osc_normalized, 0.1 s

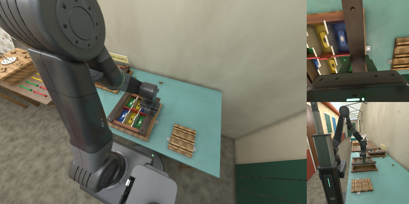R -9 -355 104, 0 0 -100, -100 0 0, 43. Base. Head -68 56. Camera -145 -68 710, 21 -52 -83, -93 -37 0

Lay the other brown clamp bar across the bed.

[0.000, 0.002, -0.015, 0.001, 0.000, 0.011, 0.40, 0.000, 0.000, 0.000, 0.000, 0.000]
